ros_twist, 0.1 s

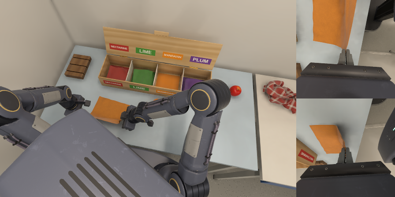R 298 128 115, 0 51 -86, -100 0 0, 2. L 297 343 116, 0 -11 -99, -100 0 0, 2. Base. Camera 37 -58 1003, 42 8 -90, 19 -98 0

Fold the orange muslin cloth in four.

right_twist: {linear: {x: -0.022, y: 0.001, z: -0.023}, angular: {x: -0.04, y: 0.02, z: 0.01}}
right_gripper: {position: 0.000}
left_twist: {linear: {x: -0.020, y: -0.002, z: -0.025}, angular: {x: 0.00, y: 0.00, z: 0.00}}
left_gripper: {position: 0.000}
cmd_vel: {linear: {x: 0.000, y: 0.000}, angular: {z: 0.00}}
